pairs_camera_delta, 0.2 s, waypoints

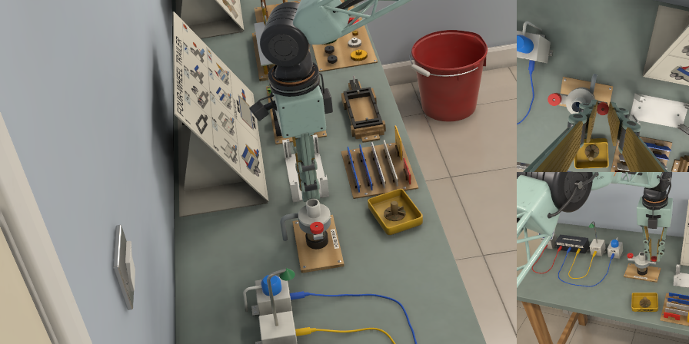R 98 25 1683, 14 77 62, -14 -61 78, 23. Camera 1196, -14 -77 -62

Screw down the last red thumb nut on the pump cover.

position x=+0 y=+0 z=+0 rotation rx=+1.2 ry=+6.7 rz=+5.5 grip=-23
